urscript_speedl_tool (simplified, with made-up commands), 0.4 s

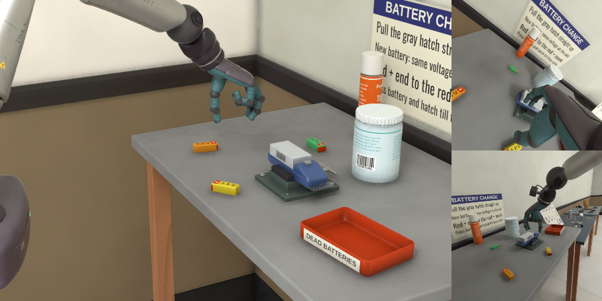R 15 517 1502, -1 100 0, 94 1 35, 59, tips 15 9 124, 24 84 125, 6 84 125, -10 40 66, -21 39 60. Base. Camera 1633, 0 37 93, 100 1 0

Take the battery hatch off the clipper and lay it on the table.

speedl(in_tool([-0.095, 0.182, 0.048, 0.00, 0.00, -0.16]), a=5)
rq_move(96)
set_thumb([0.000, 0.000, 0.000])
set_index([0.000, 0.000, 0.000])
set_middle([0.000, 0.000, 0.000])
set_ring([0.000, 0.000, 0.000])
set_little([0.000, 0.000, 0.000])
set_base([0.000, 0.000, 0.000])
